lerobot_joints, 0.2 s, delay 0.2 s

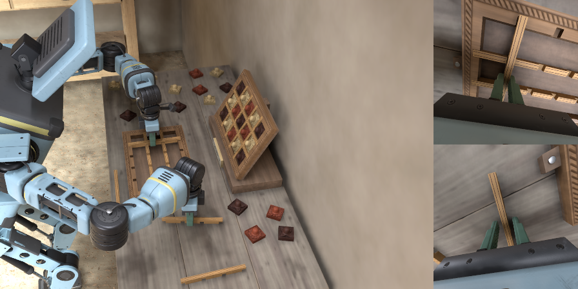R joints 116 48 -92 91 -94 85 -124, 559 -291 21, 0 -1 -100, 21 98 -1, 30. L joints 112 28 -86 104 -98 91 -105, 485 94 33, 0 0 -100, 0 -100 0, 11. Torso joints 352. Base. Camera 385 -1309 1238, 18 73 -66, 98 -22 3
{"right_j1.pos": 115.7, "right_j2.pos": 47.7, "right_j3.pos": -91.6, "right_j4.pos": 91.4, "right_j5.pos": -94.2, "right_j6.pos": 85.2, "right_j7.pos": -123.8, "right_grip.pos": 27, "left_j1.pos": 112.3, "left_j2.pos": 28.2, "left_j3.pos": -86.4, "left_j4.pos": 103.9, "left_j5.pos": -97.6, "left_j6.pos": 91.5, "left_j7.pos": -104.7, "left_grip.pos": 10, "t1.pos": 351.6, "forward.pos": 0.0, "left.pos": 0.0, "turn_left.pos": 0.0}

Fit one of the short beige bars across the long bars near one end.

{"right_j1.pos": 116.6, "right_j2.pos": 47.6, "right_j3.pos": -93.6, "right_j4.pos": 91.3, "right_j5.pos": -93.7, "right_j6.pos": 83.8, "right_j7.pos": -123.6, "right_grip.pos": 27, "left_j1.pos": 111.3, "left_j2.pos": 28.2, "left_j3.pos": -87.1, "left_j4.pos": 103.7, "left_j5.pos": -98.7, "left_j6.pos": 90.6, "left_j7.pos": -104.7, "left_grip.pos": 0, "t1.pos": 351.3, "forward.pos": 0.0, "left.pos": 0.0, "turn_left.pos": 0.0}
